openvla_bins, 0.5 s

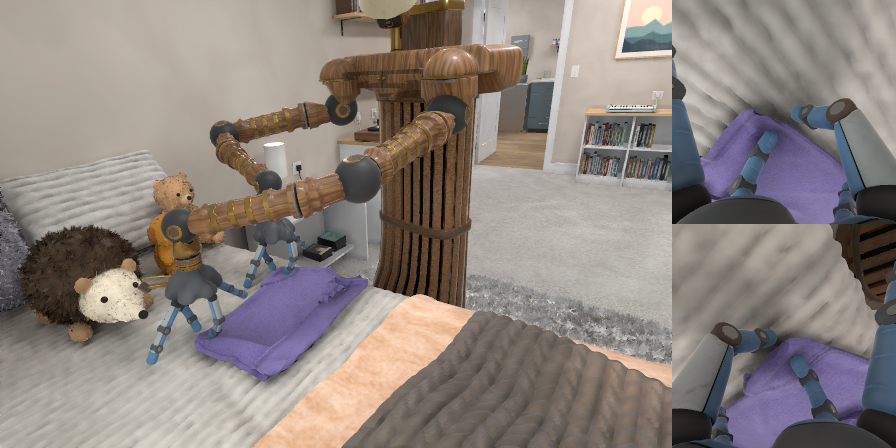R -183 142 1280, 7 93 37, 85 14 -50, 34, tips 0 -27 179, 145 0 159, 0 27 179, -146 0 157. L -333 265 1000, 7 92 37, -85 -14 50, 34, tips 0 27 178, 146 0 158, 0 -27 179, -146 0 158. Base. Camera 618, -7 -93 -37

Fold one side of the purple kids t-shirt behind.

128 129 128 128 128 128 45 128 128 128 128 128 128 129 128 128 128 128 128 128 129 128 128 128 128 44 128 128 128 128 128 128 128 128 128 128 128 128 128 128 128
